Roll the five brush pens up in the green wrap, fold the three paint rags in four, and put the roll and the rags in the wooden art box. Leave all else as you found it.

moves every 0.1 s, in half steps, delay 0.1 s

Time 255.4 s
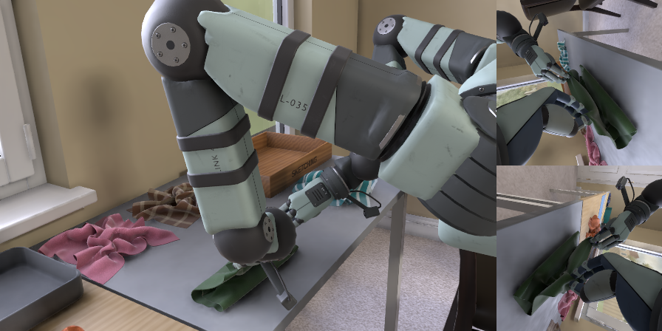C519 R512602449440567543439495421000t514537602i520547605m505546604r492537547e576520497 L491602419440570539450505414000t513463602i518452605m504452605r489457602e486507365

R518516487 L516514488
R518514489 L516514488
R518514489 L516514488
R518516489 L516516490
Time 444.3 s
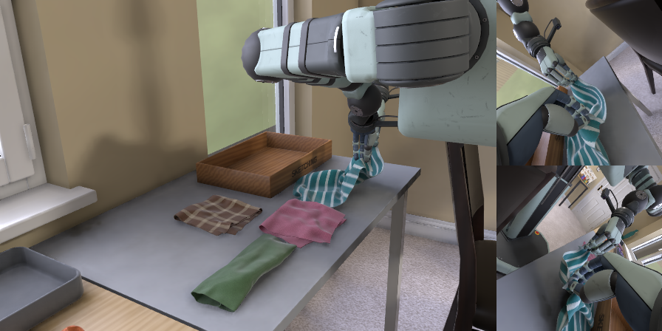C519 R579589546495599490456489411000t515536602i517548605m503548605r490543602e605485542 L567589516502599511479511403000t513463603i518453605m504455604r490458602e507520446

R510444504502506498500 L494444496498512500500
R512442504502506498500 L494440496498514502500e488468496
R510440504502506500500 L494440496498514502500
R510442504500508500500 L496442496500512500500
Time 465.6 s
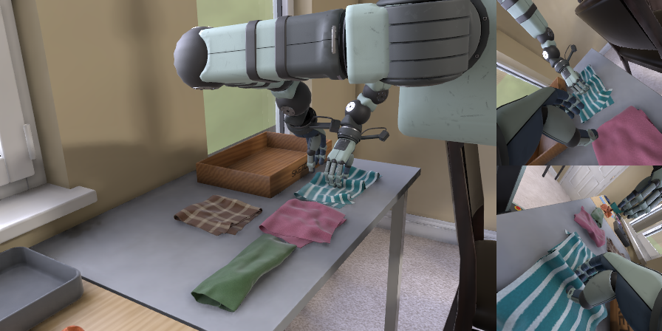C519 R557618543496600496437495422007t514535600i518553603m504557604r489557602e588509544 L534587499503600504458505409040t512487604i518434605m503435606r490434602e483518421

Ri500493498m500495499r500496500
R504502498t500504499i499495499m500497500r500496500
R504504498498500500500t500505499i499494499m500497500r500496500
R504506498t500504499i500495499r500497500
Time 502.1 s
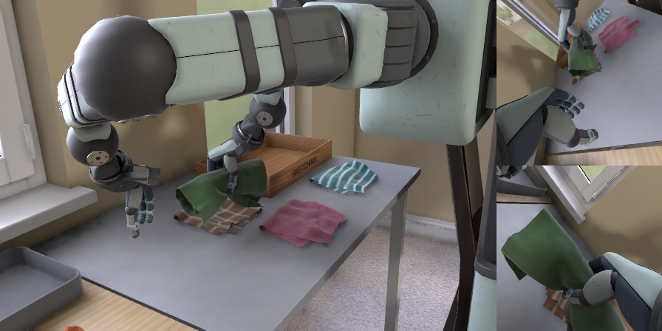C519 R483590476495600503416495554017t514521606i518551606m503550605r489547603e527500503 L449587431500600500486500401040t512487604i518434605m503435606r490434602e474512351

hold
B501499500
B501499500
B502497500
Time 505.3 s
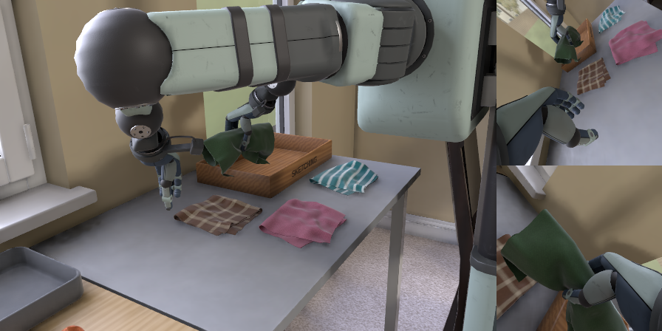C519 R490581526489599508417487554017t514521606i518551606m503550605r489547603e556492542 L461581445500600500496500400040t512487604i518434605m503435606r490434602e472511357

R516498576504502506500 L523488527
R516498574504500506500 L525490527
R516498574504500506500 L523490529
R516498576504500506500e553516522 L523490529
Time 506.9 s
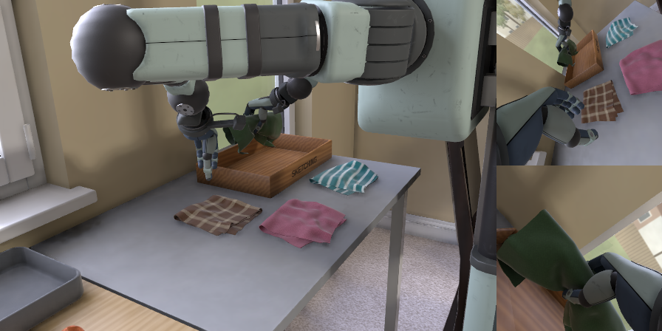C519 R498588585469593521422463551017t514521606i518551606m503550605r489547603e585505556 L477577469500600506497506400040t512487604i518434605m503435606r490434602e464510376

R502508512
R502502502
hold
hold
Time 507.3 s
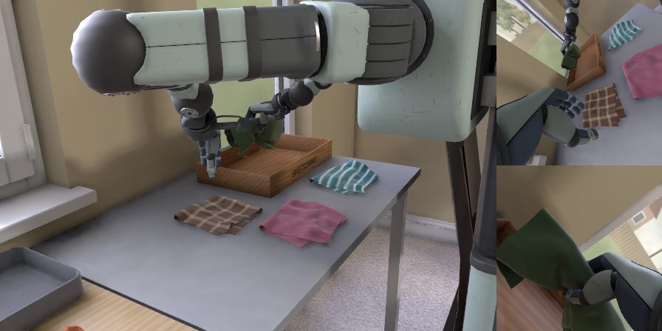C519 R498590589465591522424459550017t514521606i518551606m503550605r489547603e585508556 L478577471500600510497510401040t512487604i518434605m503435606r490434602e464511375

hold
hold
R500498496
hold
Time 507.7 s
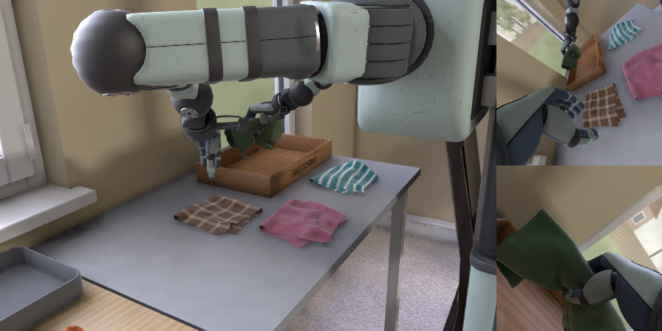C519 R498591589466591522424459550017t514521606i518551606m503550605r489547603e585508556 L478577470500600510497510401040t512487604i518434605m503435606r490434602e464511375

hold
hold
hold
hold
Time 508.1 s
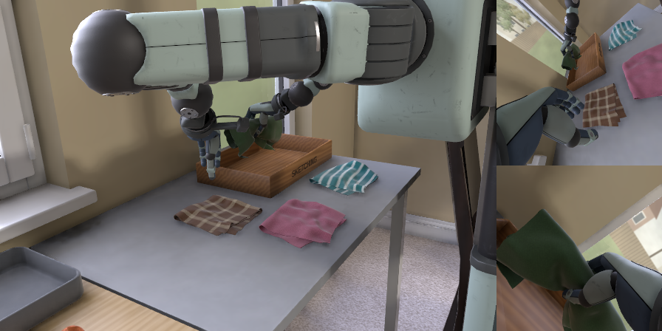C519 R498591589466591522424459550017t514521606i518551606m503550605r489547603e584508556 L478577470500600510497510401040t512487604i518434605m503435606r490434602e464511375

hold
hold
hold
hold
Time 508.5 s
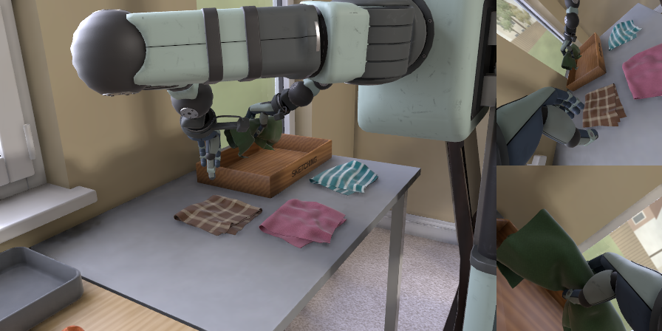C519 R498591589466591522424459550017t514521606i518551606m503550605r489547603e584508556 L478577470500600510497510401040t512487604i518434605m503435606r490434602e464511375

hold
hold
hold
hold
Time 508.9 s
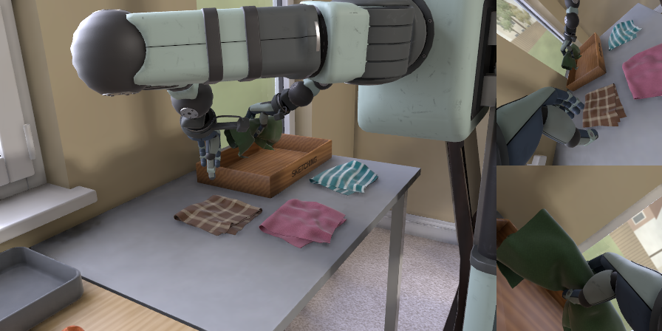C519 R498591589466591522424459550017t514521606i518551606m503550605r489547603e584508556 L478577470500600510497510401040t512487604i518434605m503435606r490434602e464511375

hold
hold
hold
hold
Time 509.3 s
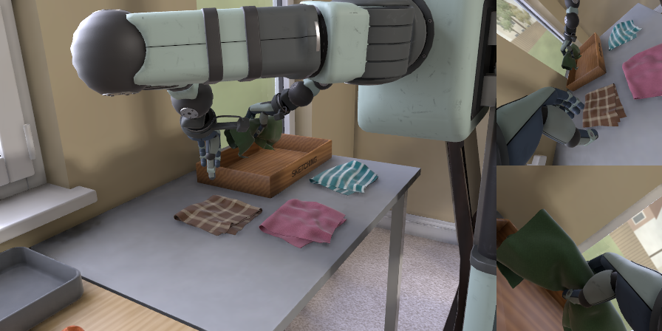C519 R498591589466591522424459550017t514521606i518551606m503550605r489547603e584508556 L478577470500600510497510401040t512487604i518434605m503435606r490434602e464511375

hold
hold
hold
hold
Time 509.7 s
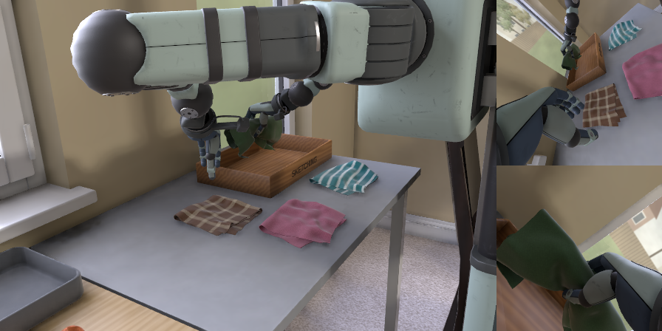C519 R498591589466591522424459550017t514521606i518551606m503550605r489547603e584508556 L478577470500600510497510401040t512487604i518434605m503435606r490434602e464511375

hold
hold
hold
hold
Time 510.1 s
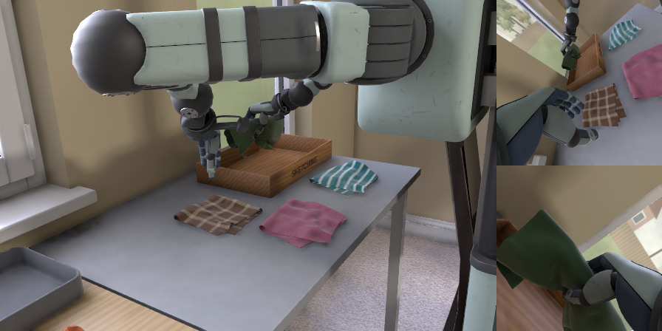C519 R498591589466591522424459550017t514521606i518551606m503550605r489547603e584508556 L478577470500600510497510401040t512487604i518434605m503435606r490434602e464511375

hold
hold
hold
hold
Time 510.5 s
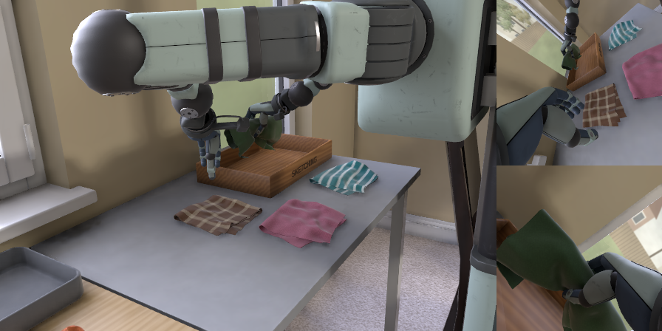C519 R498591589466591522424459550017t514521606i518551606m503550605r489547603e584508556 L478577470500600510497510401040t512487604i518434605m503435606r490434602e464511375

hold
hold
hold
hold
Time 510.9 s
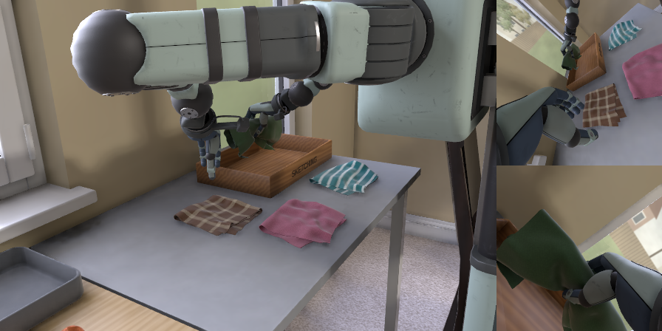C519 R498591589466591522424459550017t514521606i518551606m503550605r489547603e584508556 L478577470500600510497510401040t512487604i518434605m503435606r490434602e464511375

hold
hold
hold
hold
hold
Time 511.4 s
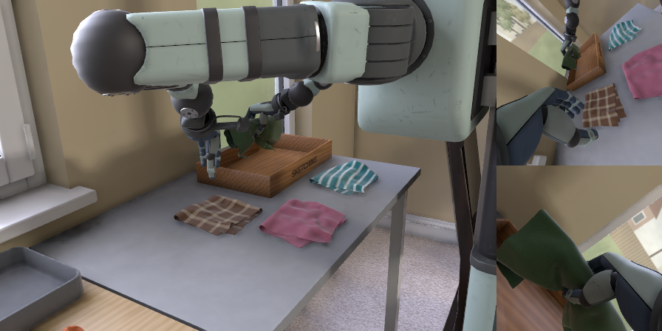C519 R498591589466591522424459550017t514521606i518551606m503550605r489547603e584508556 L478577470500600510497510401040t512487604i518434605m503435606r490434602e464511375

hold
hold
hold
hold
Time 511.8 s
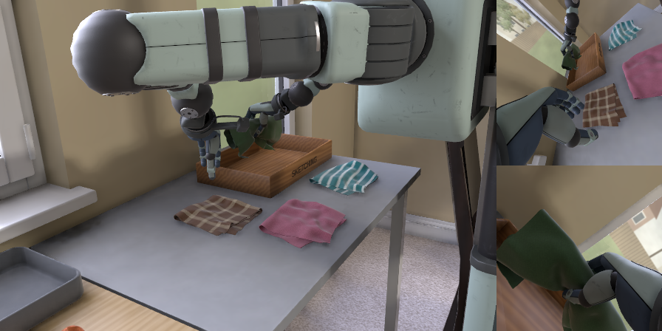C519 R498591589466591522424459550017t514521606i518551606m503550605r489547603e584508556 L478577470500600510497510401040t512487604i518434605m503435606r490434602e464511375

hold
hold
hold
hold
hold
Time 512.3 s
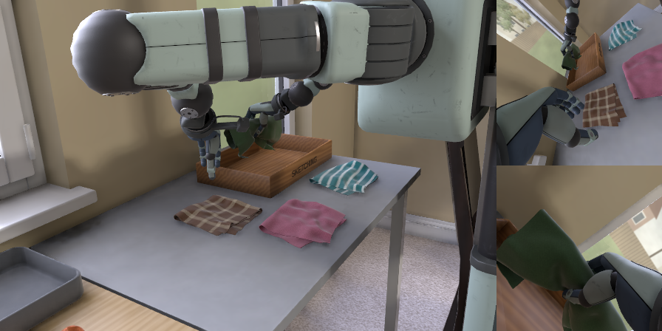C519 R498591589466591522424459550017t514521606i518551606m503550605r489547603e584508556 L478577470500600510497510401040t512487604i518434605m503435606r490434602e464511375

hold
hold
hold
hold
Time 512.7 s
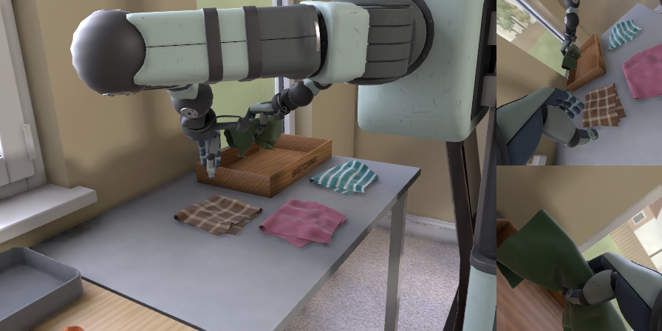C519 R498591589466591522424459550017t514521606i518551606m503550605r489547603e584508556 L478577470500600510497510401040t512487604i518434605m503435606r490434602e464511375

hold
hold
hold
hold
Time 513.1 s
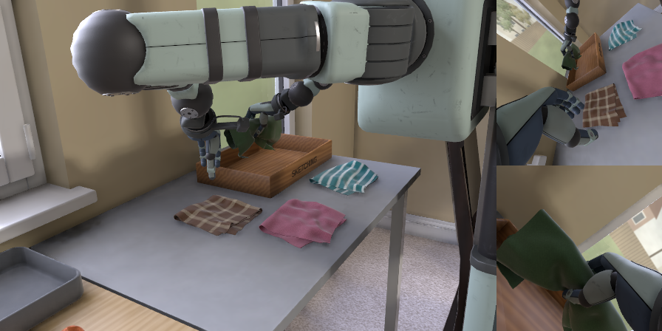C519 R498591589466591522424459550017t514521606i518551606m503550605r489547603e584508556 L478577470500600510497510401040t512487604i518434605m503435606r490434602e464511375

hold
hold
hold
hold
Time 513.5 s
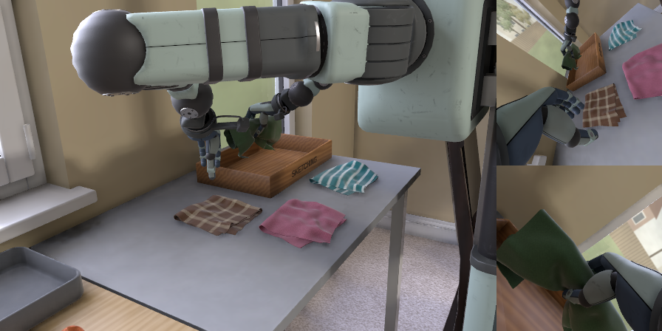C519 R498591589466591522424459550017t514521606i518551606m503550605r489547603e584508556 L478577470500600510497510401040t512487604i518434605m503435606r490434602e464511375

hold
hold
hold
hold
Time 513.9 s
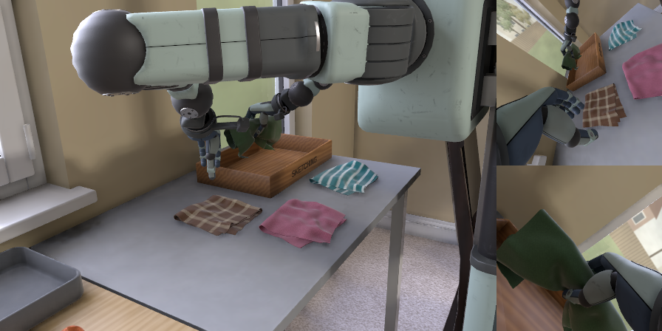C519 R498591589466591522424459550017t514521606i518551606m503550605r489547603e584508556 L478577470500600510497510401040t512487604i518434605m503435606r490434602e464511375

hold
hold
hold
hold
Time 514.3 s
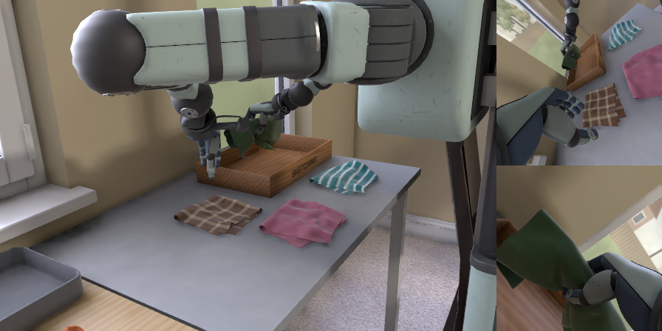C519 R498591589466591522424459550017t514521606i518551606m503550605r489547603e584508556 L478577470500600510497510401040t512487604i518434605m503435606r490434602e464511375

hold
hold
hold
hold
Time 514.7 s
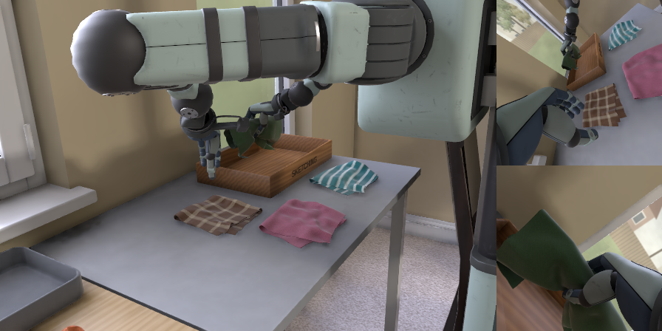C519 R498591589466591522424459550017t514521606i518551606m503550605r489547603e584508556 L478577470500600510497510401040t512487604i518434605m503435606r490434602e464511375

hold
hold
hold
hold
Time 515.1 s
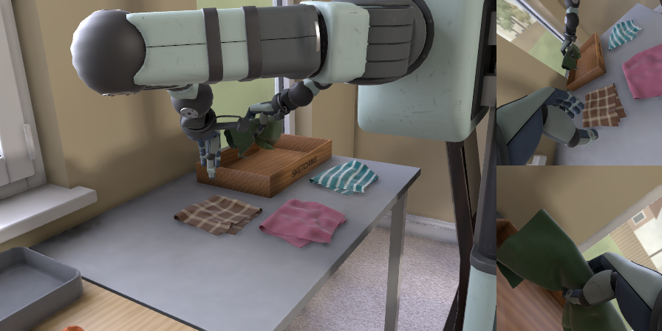C519 R498591589466591522424459550017t514521606i518551606m503550605r489547603e584508556 L478577470500600510497510401040t512487604i518434605m503435606r490434602e464511375

hold
hold
hold
hold
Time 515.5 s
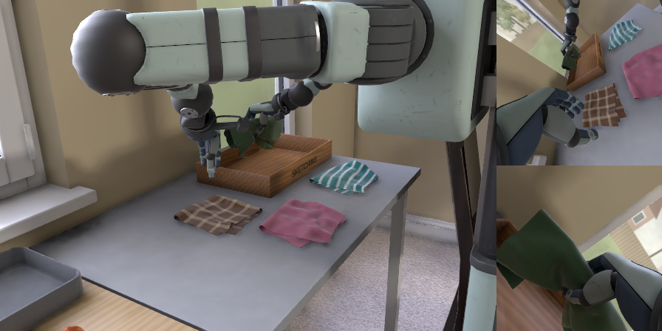C519 R498591589466591522424459550017t514521606i518551606m503550605r489547603e584508556 L478577470500600510497510401040t512487604i518434605m503435606r490434602e464511375

hold
hold
hold
hold
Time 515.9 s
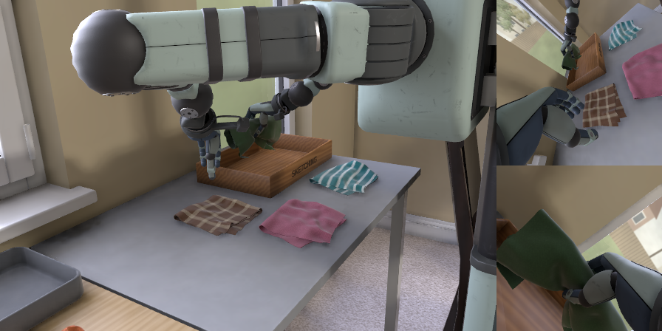C519 R498591589466591522424459550017t514521606i518551606m503550605r489547603e584508556 L478577470500600510497510401040t512487604i518434605m503435606r490434602e464511375

hold
hold
hold
hold
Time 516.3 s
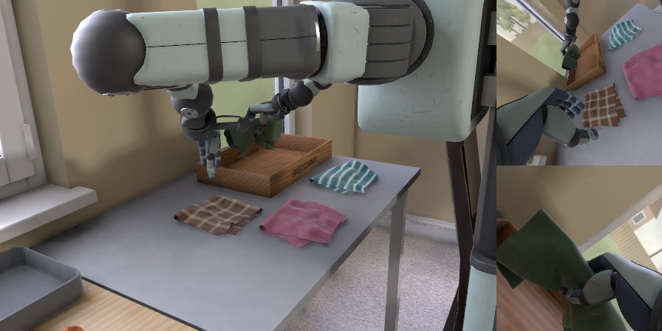C519 R498591589466591522424459550017t514521606i518551606m503550605r489547603e584508556 L478577470500600510497510401040t512487604i518434605m503435606r490434602e464511375

hold
hold
hold
hold
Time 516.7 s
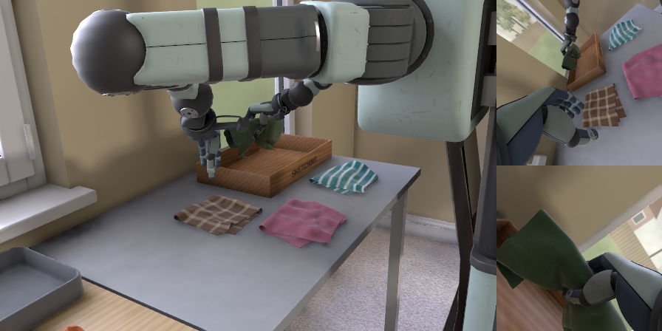C519 R498591589466591522424459550017t514521606i518551606m503550605r489547603e584508556 L478577470500600510497510401040t512487604i518434605m503435606r490434602e464511375

hold
hold
hold
hold
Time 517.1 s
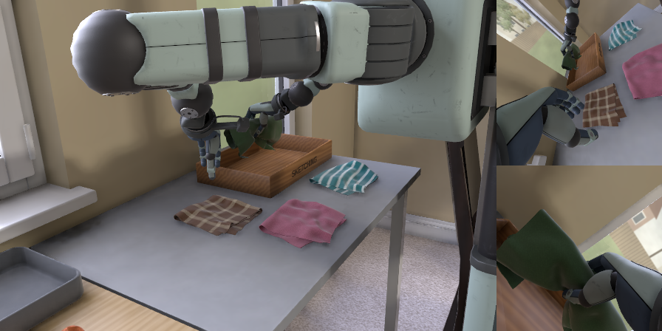C519 R498591589466591522424459550017t514521606i518551606m503550605r489547603e584508556 L478577470500600510497510401040t512487604i518434605m503435606r490434602e464511375

hold
hold
hold
hold
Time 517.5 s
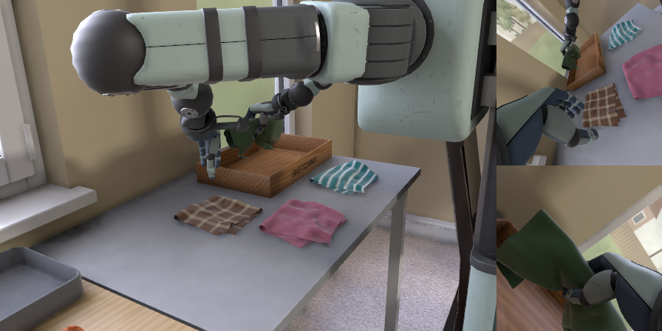C519 R498591589466591522424459550017t514521606i518551606m503550605r489547603e584508556 L478577470500600510497510401040t512487604i518434605m503435606r490434602e464511375

hold
hold
R502504496
R504512496
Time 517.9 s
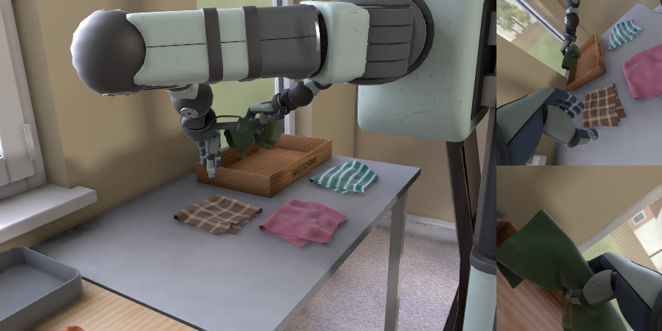C519 R498591589466591522424459550017t514521606i518551606m503550605r489547603e584508556 L478577470500600510497510401040t512487604i518434605m503435606r490434602e464511375

R504520498
R504522498
R506524496
R508522494e496522500
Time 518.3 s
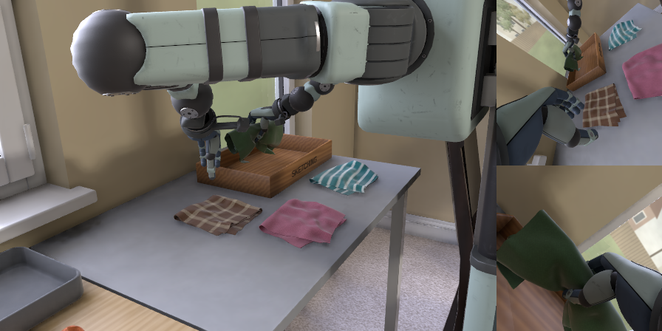C519 R498595589466591522424459550017t514521606i518551606m503550605r489547603e583511556 L478577470500600510497510401040t512487604i518434605m503435606r490434602e464511375

R512522492500502500500
R514520492500502498500
R518518487
R520518485500500498500
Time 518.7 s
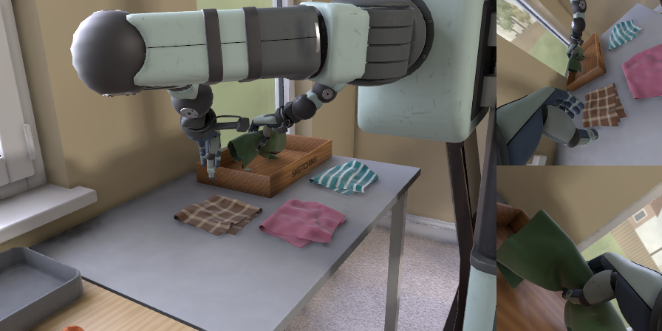C519 R501600588466592522424460551017t514521606i518551606m503550605r489547603e583514556 L478577470500600510497510401040t512487604i518434605m503435606r490434602e464511375

R524518485498500496500
R525516483498500496500
R525512483498500496500
R523512483496500496500
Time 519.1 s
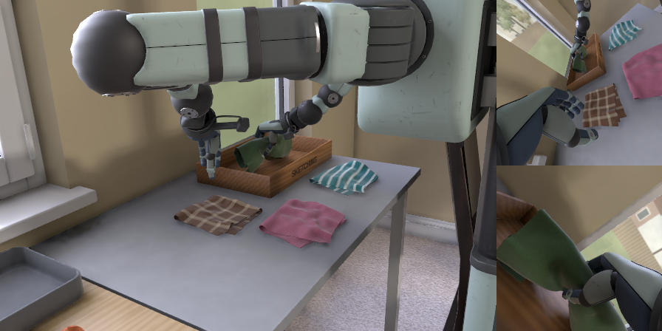C519 R506605584469593521423462552017t514521606i518551606m503550605r489547603e585516556 L478577470500600510497510401040t512487604i518434605m503435606r490434602e464511375

R523512483496502494500
R525510483496502492500
R524508485494502492500
R524508485494500492500
